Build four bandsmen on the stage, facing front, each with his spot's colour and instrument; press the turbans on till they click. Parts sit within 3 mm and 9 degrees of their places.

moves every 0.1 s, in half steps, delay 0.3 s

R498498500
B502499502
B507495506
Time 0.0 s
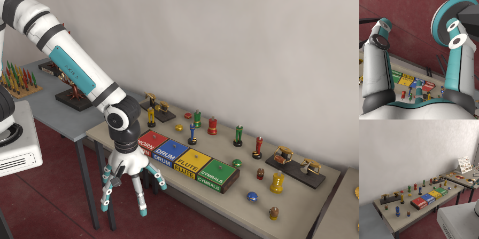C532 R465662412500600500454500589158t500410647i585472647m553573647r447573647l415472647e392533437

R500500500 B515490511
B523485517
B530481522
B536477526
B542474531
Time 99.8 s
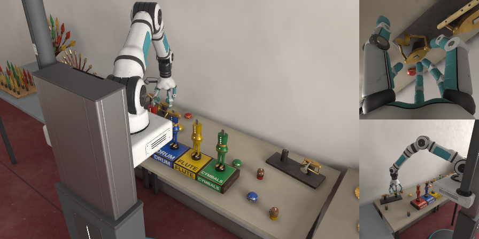C532 R480707620500600500578500562065t500406646i548484647m509511647r493512649l452485647e469575544

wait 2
Ri492503501r499500499l508502501
hold
Ri492503501r499500499l508503501
Ri491503500r499500499l509503500
Ri490503499l510503500
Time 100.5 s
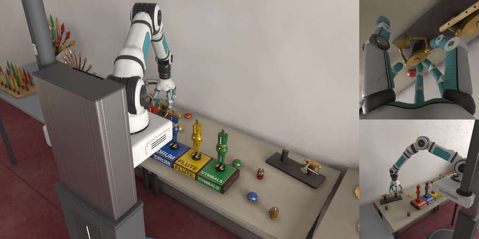C532 R480708619501600500578499562065t500406646i548484647m509511647r493512649l452485647e468576544

Ri489503499l511503499
hold
hold
Rm500499499
Rr501499499
hold
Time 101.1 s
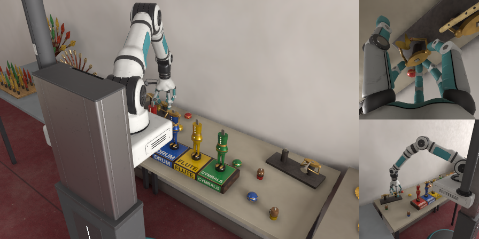C532 R480708619501600500578499562066t500406646i540488649m508512647r491512647l460488649e468576544

hold
R501494496
R501488496
R500480498
R500474498
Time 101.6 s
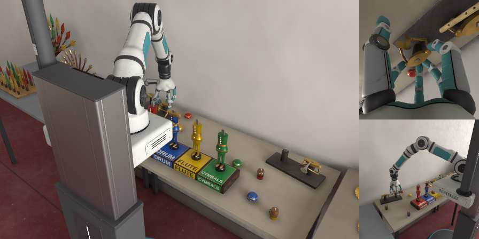C532 R480708619501600500578499562066t500406646i540488649m509512647r492512647l460488649e468576544

R498474498
R501480496
R500488498
R500494498
hold
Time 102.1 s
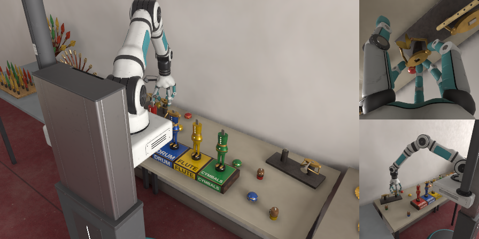C532 R480703619501600500578499562066t500406646i540488650m509512647r492512646l460488649e468573543

hold
R501482496
R504464491
R515442471
R526426448498498502500
R537422426498496502500
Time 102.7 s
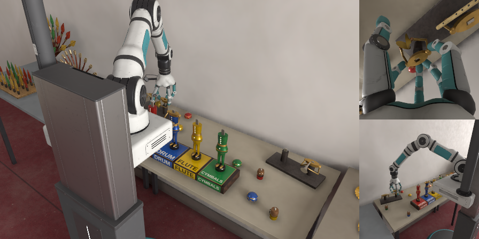C532 R480701619501600500578499562066t500406646i540488650m509512647r492512646l460488649e468572542

R545426410498494502500
R549432400498494502500
R552440397498494502500
R553446395498494502500
R553448393496494501500
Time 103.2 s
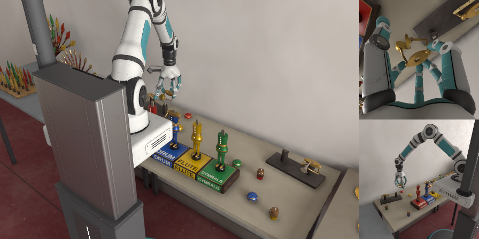C532 R488682604500600499576500564066t500406646i540488650m509512647r492512646l460488649e471554528

R555452392496494499500
R555458392498494500500
R556462390498494502500
R558464388496494501500
R558466388496494501500
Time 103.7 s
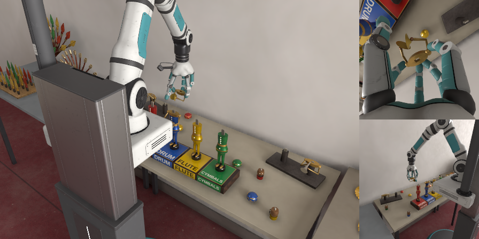C532 R503668575499600498572502569066t500406646i540488650m509512647r492512646l460488649e473537506

R556470388496494501500
R559476386496494501500
R559478384496492501500
R559484384
R559490386498494500500
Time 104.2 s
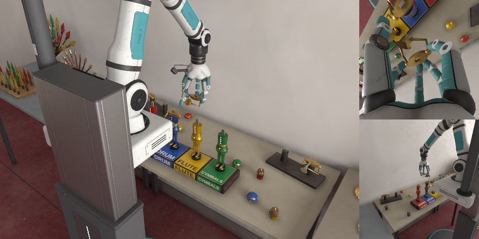C532 R518658545498600496568504573066t500406646i540488650m509512647r492512646l460488649e472530486

R558500388498494500500
R555512394496494501500
R544528414
R532536440
R520534468
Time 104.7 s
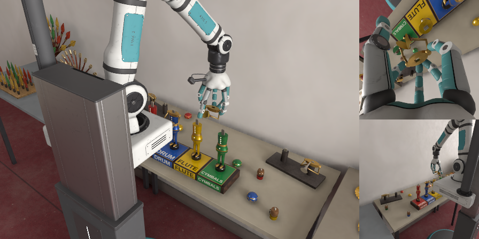C532 R534655514498600495564505577066t500406646i540488650m509512647r492512646l460488649e470527474

R507526487
R501514496
hold
hold
R500502500502498498500
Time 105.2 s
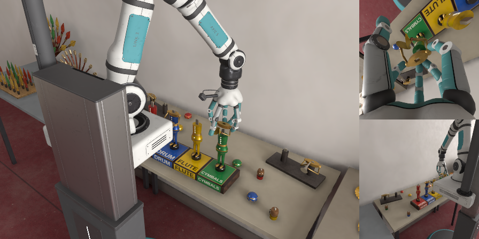C532 R541663500497600493562507578066t500406646i540488650m509512647r492512646l460488649e478529475

R500506502
R498510500502498498500
R498514500
R500516498
R500516498
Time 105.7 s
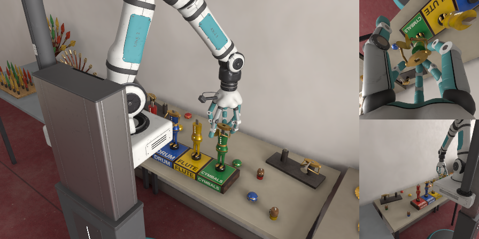C532 R541665500498600494562506579066t500406646i540488650m509512647r492512646l460488649e478529475

R500516498
R500516500
R498512500
R498508498
R500504498
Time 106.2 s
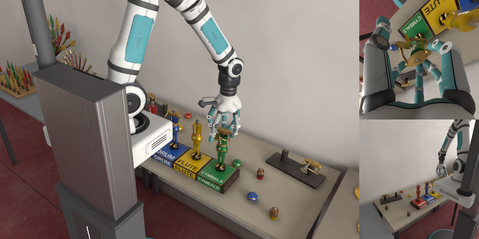C532 R541670500498600495561505579066t500406646i540488650m509512647r492512646l460488649e481530476

R500502498
hold
hold
hold
hold
hold
